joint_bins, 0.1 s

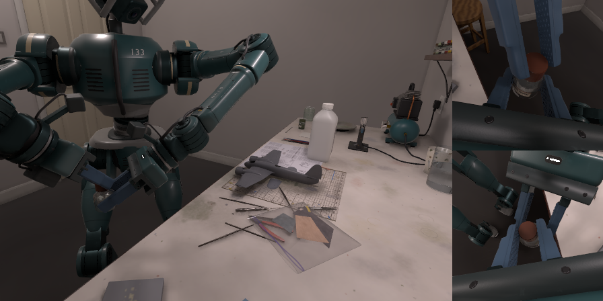R joints 78 14 -71 55 115 -98 90, 501 -17 142, -47 50 -73, 72 69 1, 26. L joints 103 29 -130 95 5 20 -97, 499 -12 99, 12 -83 -55, -99 -14 0, 38. Torso joints 306. Camera 979 82 370, -89 28 -35, 29 96 3

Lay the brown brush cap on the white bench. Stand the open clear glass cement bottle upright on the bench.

133 115 125 106 124 113 106 1 124 123 131 112 123 153 123 0 128
